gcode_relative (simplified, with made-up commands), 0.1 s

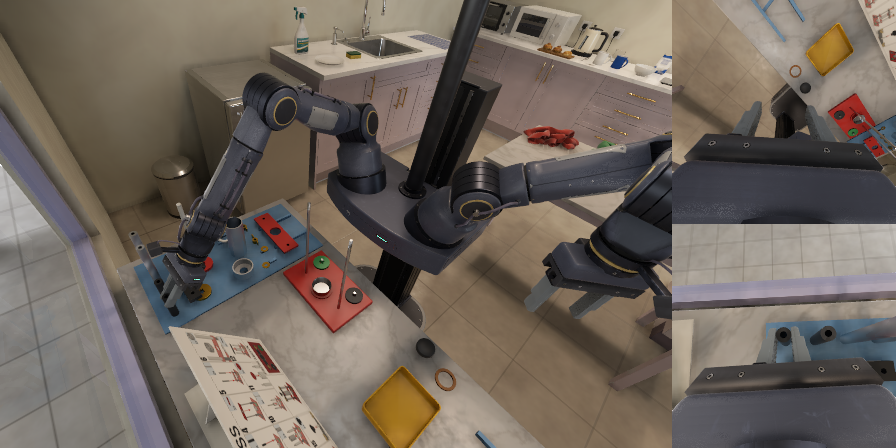R 698 -175 72, 62 0 -79, 0 -100 0, 19. L 252 441 365, 0 0 -100, 65 -76 0, 63. Base. Camera 713 362 762, -53 -48 -70, -73 67 9

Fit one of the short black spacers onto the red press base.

T1 G91 G1 X0.0 Y0.1 Z11.9 A0.0 B0.0 C0.0 S15.2
